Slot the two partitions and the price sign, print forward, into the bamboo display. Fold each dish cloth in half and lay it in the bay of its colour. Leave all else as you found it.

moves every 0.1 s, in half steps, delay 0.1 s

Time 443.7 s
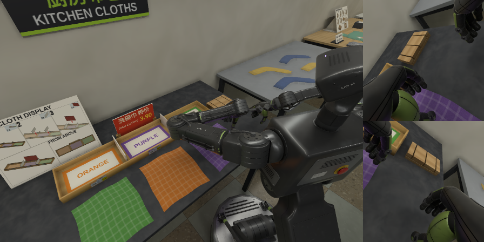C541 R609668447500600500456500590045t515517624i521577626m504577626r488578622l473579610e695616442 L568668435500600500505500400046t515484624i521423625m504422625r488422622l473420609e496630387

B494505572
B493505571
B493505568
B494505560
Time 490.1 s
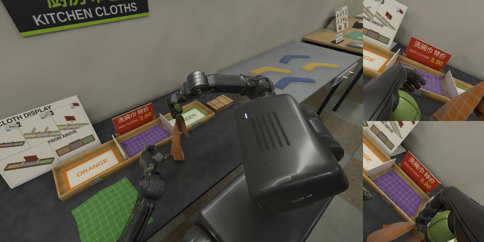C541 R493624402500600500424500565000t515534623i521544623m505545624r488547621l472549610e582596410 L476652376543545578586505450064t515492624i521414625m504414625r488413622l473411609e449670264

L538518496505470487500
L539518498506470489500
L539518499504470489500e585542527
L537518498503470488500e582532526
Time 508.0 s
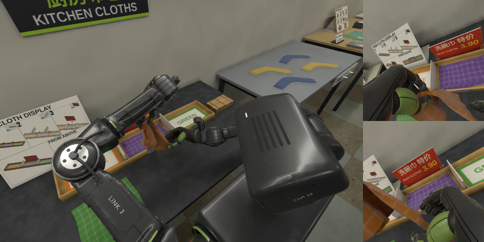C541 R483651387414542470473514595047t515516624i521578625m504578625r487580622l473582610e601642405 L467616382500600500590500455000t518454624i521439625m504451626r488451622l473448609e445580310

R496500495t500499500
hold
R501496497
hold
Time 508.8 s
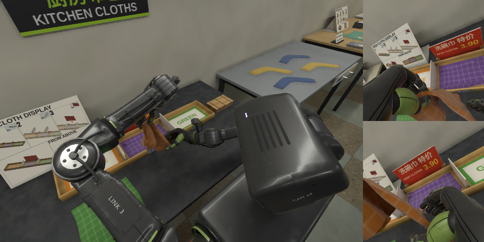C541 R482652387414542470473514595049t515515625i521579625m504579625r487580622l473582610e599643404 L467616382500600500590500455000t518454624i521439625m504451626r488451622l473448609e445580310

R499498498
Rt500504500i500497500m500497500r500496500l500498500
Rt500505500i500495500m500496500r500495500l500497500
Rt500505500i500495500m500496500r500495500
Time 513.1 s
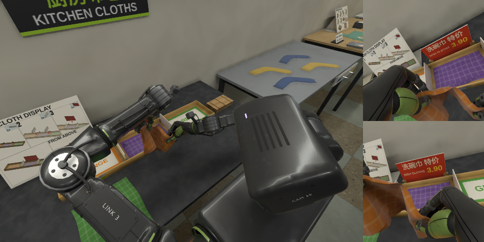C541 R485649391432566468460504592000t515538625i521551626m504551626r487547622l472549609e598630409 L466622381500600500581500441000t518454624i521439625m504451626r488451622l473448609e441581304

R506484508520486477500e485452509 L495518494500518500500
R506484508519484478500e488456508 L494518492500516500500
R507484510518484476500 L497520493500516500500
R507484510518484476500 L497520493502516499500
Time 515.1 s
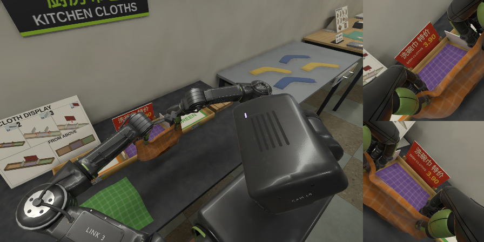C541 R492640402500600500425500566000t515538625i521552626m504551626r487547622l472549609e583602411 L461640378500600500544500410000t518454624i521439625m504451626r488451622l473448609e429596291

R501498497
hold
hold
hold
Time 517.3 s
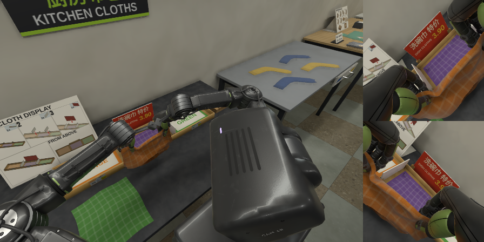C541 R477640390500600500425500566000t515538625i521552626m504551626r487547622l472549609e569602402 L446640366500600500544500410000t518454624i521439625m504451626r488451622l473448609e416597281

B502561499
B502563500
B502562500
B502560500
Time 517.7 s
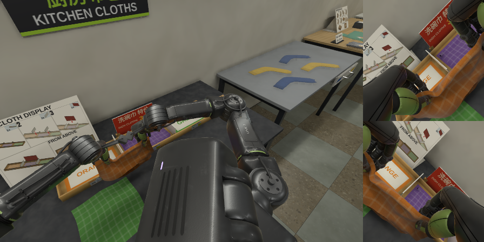C541 R456640375500600500425500566000t515538625i521552626m504551626r487547622l472549609e549602386 L425640351500600500544500410000t518454624i521439625m504451626r488451622l473448609e395596267

B501556499
B501549499
B501541499
B501532500
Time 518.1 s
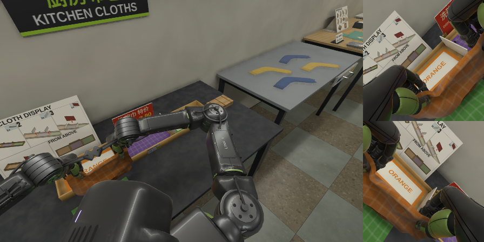C541 R437640360501600500425500566000t515538625i521552626m504551626r487547622l472549609e530602372 L406640337500600500544500410000t518454624i521439625m504451626r488451622l473448609e376596252

B501522500
B501511500
hold
hold
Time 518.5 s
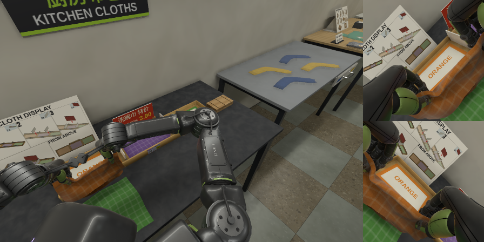C541 R430640356500600500425500566000t515538625i521552626m504551626r487547622l472549609e522602366 L399640332500600500544500410000t518454624i521439625m504451626r488451622l473448609e368596247

hold
L498498496
hold
hold
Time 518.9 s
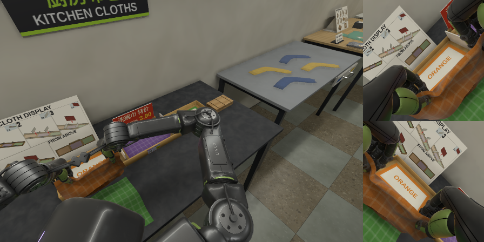C541 R431640356500600500425500566000t515538625i521552626m504551626r487547622l472549609e522602366 L400640333500600500544500410000t518454624i521439625m504451626r488451622l473448609e368596247

hold
hold
hold
hold
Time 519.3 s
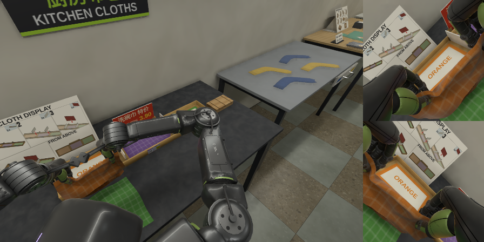C541 R431640356500600500425500566000t515538625i521552626m504551626r487547622l472549609e522602366 L400640333500600500544500410000t518454624i521439625m504451626r488451622l473448609e368596246

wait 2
R491508513 L490508511505500496500
R480520529 L476522524508500490500
R467534544 L461534540511500486500
R460540552 L455540550513500485500
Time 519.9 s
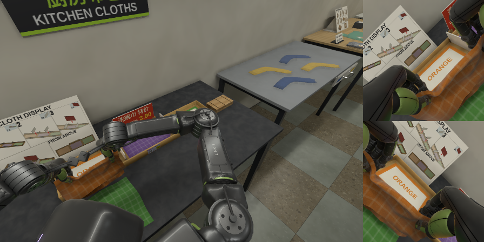C541 R429642359500600500425500566000t515538625i521552626m504551626r487547622l472549609e521603366 L398642335504600503544501410000t518454624i521439625m504451626r488451622l473448609e367599246

R461540553 L456542552509500487500
R463538553 L459540550507500492500
R462538551 L462538551506500495500e508522523
R462538551 L463538548505500496500
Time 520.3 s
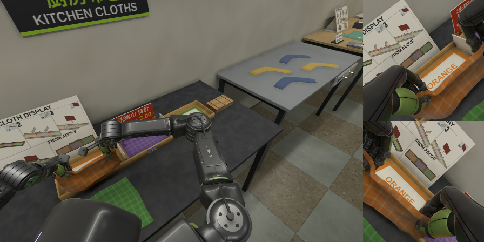C541 R420651371501600500425501566000t515538625i521552626m504551626r487547622l472549609e515608366 L388651347513599509544502410000t518454624i521439625m504451626r488451622l473448609e367608248

R463538548502500504500 L465538547504500498500
R464536545 L466538546504500500500
R468540541503500503500 L468542541
R472540539 L471544538505498502500
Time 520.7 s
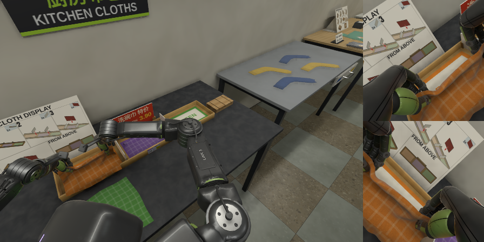C541 R412660382500600500425500566000t515538625i521552626m504551626r487547622l472549609e508614364 L380660358515598512544504410000t518454624i521439625m504451626r488451622l473448609e370613254

R473542537503500503500 L475544536
R475542531504502505500 L476542533503500503500
R478544528504502505500 L478544528503500503500
R481544526504500505500 L482544524504498505500
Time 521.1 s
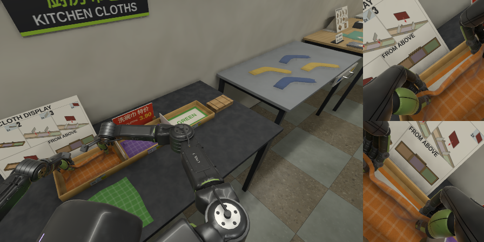C541 R405670390498600502425498566000t515538625i521552626m504551626r487547622l472549609e501619362 L373670367515598514544506410000t518454624i521439625m504451626r488451622l473448609e374619261

R485538520 L487538519
R490532516503500503500 L489532514503498503500e518514520
R494516507 L494518507
R498504501503500501500
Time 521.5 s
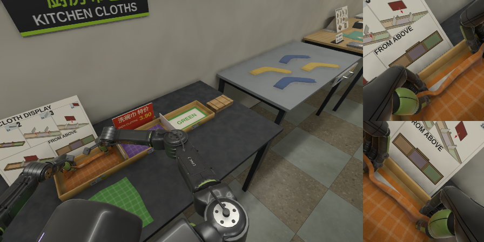C541 R402679396497600504425495566000t515538625i521552626m504551626r487547622l472549609e496623359 L370679371513598516545509411000t518454624i521439625m504451626r488451622l473448609e377624265

hold
L501496497
hold
hold
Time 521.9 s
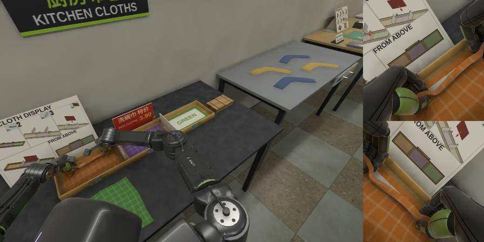C541 R401679396496600505425494566000t515538625i521552626m504551626r487547622l472549609e496623359 L369679372512598517545510411000t518454624i521439625m504451626r488451622l473448609e378624266

hold
Rt501515495i499493498m500498498r500503500l500502501 Lt498493497i500503499m500503498r500497500l499498500
Rt500500498i500506500m500509500r499512501l498512502 Lt497508500i500495500m499491500r500491500l499492501
Rt500484499i500519500m500520500r499523502l499524501 Lt497524501i500487501m500479500r500481501l499478501
Rt500478499i500523500m501523500r500522500l500524500 Lt497530501i500485501m500475500r500479500l500475500
Rt500480500i500520499r501514499 Lm501483499
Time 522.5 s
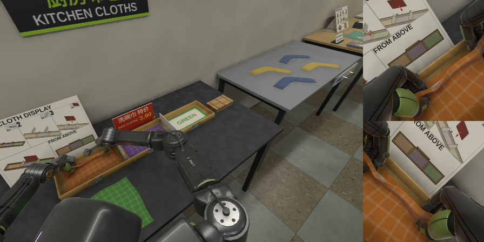C541 R401679396496600505425494566008t515536624i521558626m504561626r486559623l470561611e496623359 L369679372512598517545510411009t516461624i521433625m503442626r487441622l472438611e378624266

Rm500508500r501509498l502509499 Lm500490499r500489499
Rr500506499
Ri500501500 Lm500498500
Rr500502500
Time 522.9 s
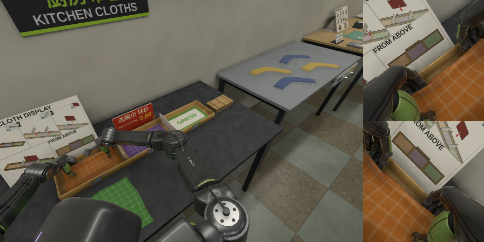C541 R401679396496600505425494566045t515517624i521577625m504577626r487576621l472579610e496623359 L369679372512598517545510411045t515483624i521423626m504423625r487423622l472421610e378624266

hold
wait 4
R502486499 L502488499
R502468499 L502468499497500503500
R501450497 L502448499496500506500
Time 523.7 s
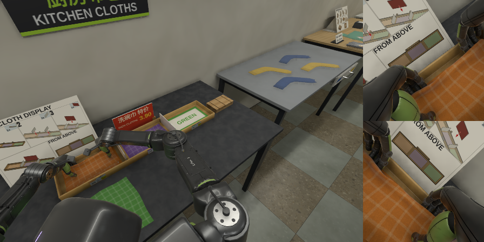C541 R401679396496600505425494566046t515516624i521577625m504577626r487577621l472579610e496623359 L369679372512598517545510411046t515484624i521423626m504423625r487422622l472420610e378624266

R503436497 L505434497494500507500
R516434482499500498500 L516434482491502509500
R536442455497500497500 L534442454489502510500
R555456433497500497500 L547456430488500508500e470458459
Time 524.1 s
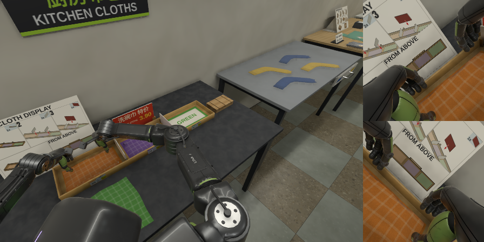C541 R402667395497600505425494566046t515516624i521577625m504577626r487577621l472580610e498617361 L370667371507599512544508410046t515484624i521423626m504423625r487422622l472420610e376617266

R562468420497500497500 L556466417489500505500
R566480414494500496500 L560476410489500505500
R567488412494500496500 L563486407491500504500
R566498410 L563496409492500502500e481484454
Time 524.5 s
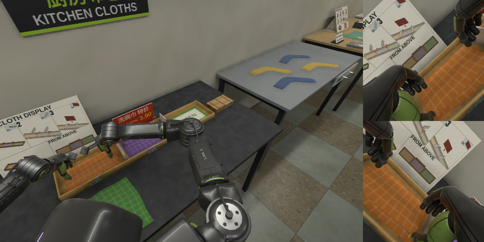C541 R415659379498600502425497566046t515516624i521577625m504577626r487577621l472580610e512613365 L381659353501600505544504410046t515484624i521423626m504423625r487422622l472420610e370609255

R564508411497500497500 L563508409494500501500
R564518411 L562516410494500501500
R562522411498498496500 L562522410
R560530410 L562528410
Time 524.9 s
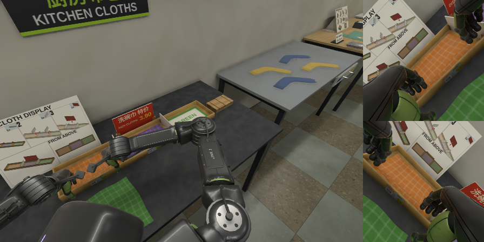C541 R428661360499600501425498566046t515516624i521577625m504577626r487577621l472580610e522614366 L394661334500600501544501410046t515484624i521423626m504423625r487422622l472420610e366608245

R559530413 L562530411e493512475
R553524425 L553526425500498500500e494510483
R539518442 L540518444e495510489
R523514465 L525512464
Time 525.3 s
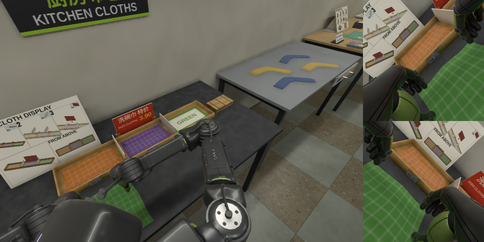C541 R441666342499600501425499566046t515516624i521577625m504577626r487577621l472580610e525616366 L407667316499600501545501411046t515484624i521423626m504423625r487422622l472420610e364610239

R510504484
L503500497
R500498500500498500500
hold
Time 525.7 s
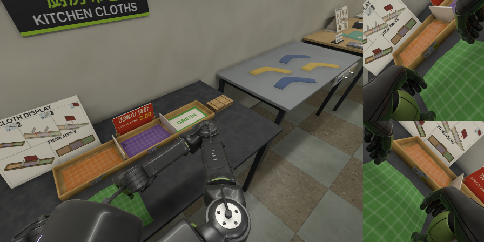C541 R444668337500600500425500566046t515516624i521577625m504577626r487577621l472580610e525618366 L410668311500600500545501411046t515484624i521423626m504423625r487422622l472420610e364611238

hold
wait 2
R503500497 L502498499
hold
hold
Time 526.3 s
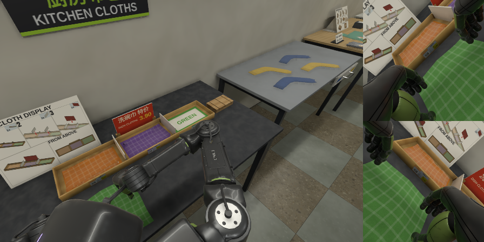C541 R444668337500600500424500565046t515516624i521577625m504577626r487577621l472580610e525618366 L410668311500600500545500411046t515484624i521423626m504423625r487422622l472420610e364611238

hold
R504516498 L505516496
R505536496 L508536494
R506552495501500502500 L509552491503500501500
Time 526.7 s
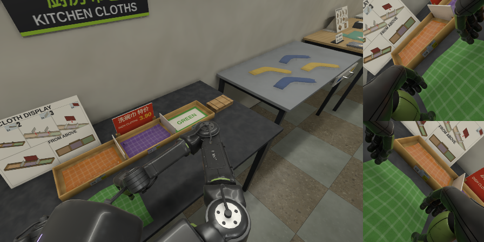C541 R444671337500600500424500565046t515516624i521577625m504577626r487577621l472580610e526618366 L410671311500600500545500411046t515484624i521423626m504423625r487422622l472420610e364612238

R507558492502500504500 L507558492
R507554492 L507552492
R507544492 L507542492503500501500e503524501
R505522496 L506524495
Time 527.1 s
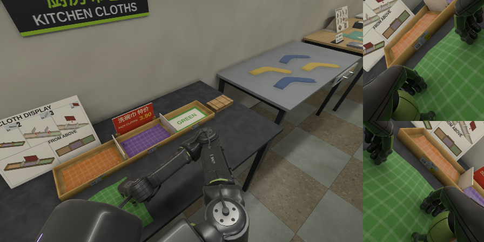C541 R445683336498600501424498565046t515516624i521577625m504577626r487577621l472580610e527626365 L412683310499600501545502411046t515484624i521423626m504423625r487422622l472420610e364620239

R501506497
hold
R502504499500500500500
Lt502500501
Rt501501501m501500500
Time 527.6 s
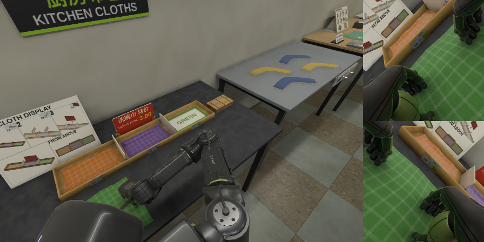C541 R445684336498600501424498565046t515516624i521577625m504577625r487577621l472580610e527627365 L412684309499600502545502411046t514484624i521423626m504423625r487422622l472420610e365622239

hold
hold
Rt501501500 Lt503500500
R502504499
hold
R502502499
Rm499500500 Lt503500501
hold
Lt504500501
Rt502501500
L501504497
Lt504501500
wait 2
L501502497t504500500
Rm501500500
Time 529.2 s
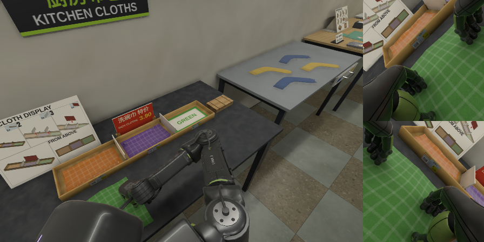C541 R445684336498600501424498565046t515516624i521577625m504577625r487577621l472580610e527627365 L412684309499600502545502411046t515484625i521423626m504423625r487422622l472420610e365621239

hold
hold
Lt503500500
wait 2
R500502500t501505500i500495500m500495500r500495500l500497500 L503502501t501495500i500505500m500505500r500505500l500503500
R498502501t500505500 L501502502t500495500
R496502502i500495500m499495500r500495500l500496500 L500502504i500506500m500505500r500505500l500503500
R494502505t500501500i500496500m499495500r500495500l500496500 L496502506i500506500m500505500r500505500l500503500
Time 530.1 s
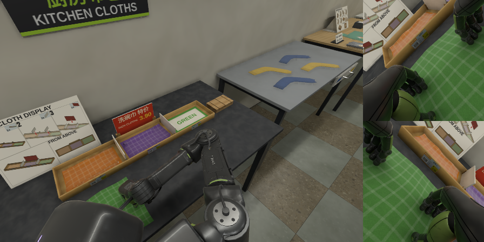C541 R445684336499600501424498565042t515516625i521574625m505574625r487574621l472577610e527627365 L412684309499600502544502410042t514484625i521426626m504426625r487426622l472423610e365621239

R494502507i500496500m500495500r500495500l500496500 L494502507t501499500i500506500m500505500r500505500l500503500
R494502507i500496500m500495500r500495500l500496500 L495502509i500506500m500505500r500505500l500503500
R494502507t501503500i500496500m500494500r500495500l500496500 L495502509i500506500m500505500r500505500l500504500
R493502508t501503500i500496500m500495500r500495500l500495500 L495502509t501497500i500506500m500505500r500505500l500504500
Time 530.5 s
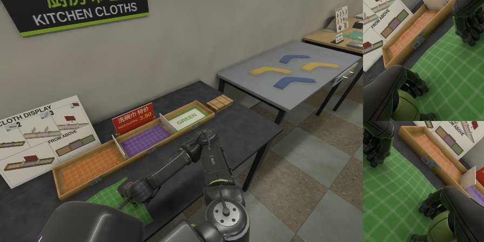C541 R444684336499600501424498565041t514512625i521569625m504569625r487568621l472572610e526627365 L412684311499600502545502410039t514487625i521434626m504432625r488432622l472426610e365621239

R494502507i500495500m500494500r500495500l500495500 L495502509t501496500i500506500m500505500r500505500l500504500
R494500507i500495500m500495500r500495500l500495500 L494500507t501496500i500506500m500505500r500505500l500505500
R494502507t501504500i500495500m500494500r500495500l500494500 L494502507i500507500m500505500r500505500l500506500
R494502505i500495500m500494500r500495500l500494500 L494502507i500507500m500505500r500505500l500506500
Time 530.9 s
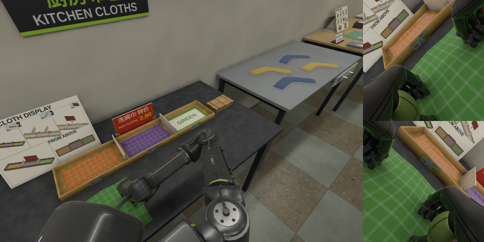C541 R443684338499600501424498565037t515511625i521563625m504562626r487561622l472566610e526627365 L411684312499600502545502411035t514490625i521441626m504439625r488438622l472431610e365621240

R494502505i500495500m500495500r500495500l500494500 L496502506i500507500m500505500r500505500l500506499
R495502504i500495500m500494500r500495500l500494500 L496502506i500507499m500505500r500505500l500506500
R495502504i500495500m500495500r500495500l501494500 L496502506i500507498m500505500r500505500l500506500
R495502504i500495500m500494500r500495500l501494500 L495502509m500505500r500505500l500505500
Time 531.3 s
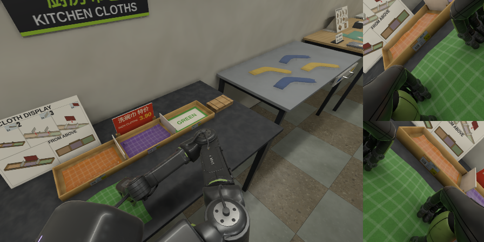C541 R442684339498600501424498565032t515509625i521557625m504555626r487555622l472559610e525627365 L410684313499600502545502411030t514492625i521449626m504445625r487444622l472439609e365621240

R495502504i500495500m500494500r500495500l500494500 L495502509m500505500r500505500l500506500
R495502504i500495500m500494500r500495500l500494499 L496500506m500505500r500505500l500506500
R495502504i500494499 L496500506t501485499i500499500m500500499r500504500l500507500
R495502504t500514499i500497499m500499499 L496502506t501481498i500502499m500501499
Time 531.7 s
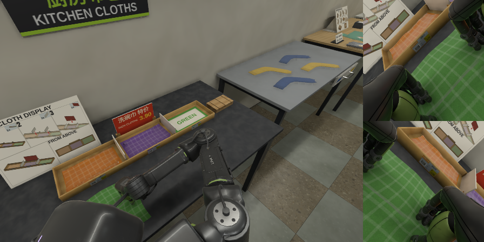C541 R440684340498600501424498565024t515511625i521551626m504548626r487549622l472551609e525627365 L409684315499600502545502411022t514491625i521456624m504451625r487450622l472447610e365621241

R495502504t501520498i500496498m500498499 L494502507t502477498i500503499m500502499
R496502506t501524497i499495498m500497498 L495502509
R500500500500500500500t501520497 L500500500500500500500t500495500i501493503m500501501
Rt501513498i499496499 Lt500492500i500496502m500500501
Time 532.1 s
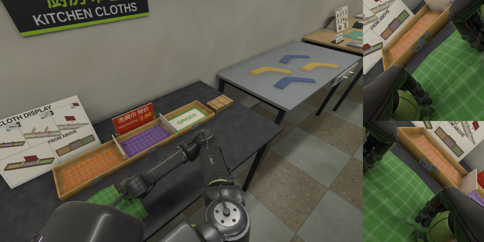C541 R440684340499600501424498565006t515524624i521545624m504545624r487547622l472549609e524626365 L409684316499600502545502411004t515476624i520460622m504453624r487453622l472451609e365621241

Rt501509498 Lt501489499i499500500m500502500
Ri500496498 Lt501486497i499504498m500503499
Rt501509498m501499500 Lt501486497
Rt501510498
